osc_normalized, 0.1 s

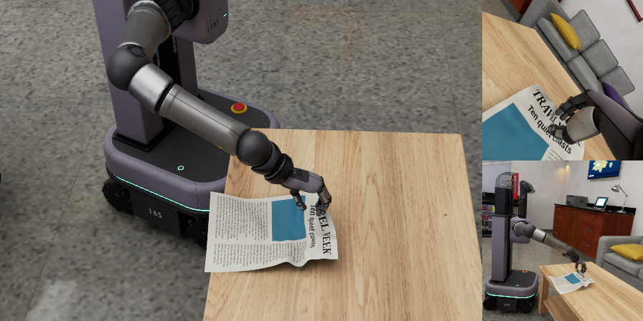R 557 -326 502, 10 3 -99, 88 46 10, 17, tips 13 24 104, 18 54 105, 4 54 105, -10 55 102. Camera 1108 -1379 1699, -42 61 -67, 85 53 -5

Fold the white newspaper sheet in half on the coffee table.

[-0.016, 0.017, -0.015, 0.000, -0.020, 0.119, 0.55, 0.000, 0.000, 0.000, 0.000, 0.000, 0.000, 0.000, 0.000, 0.000, 0.000, 0.000, 0.000]
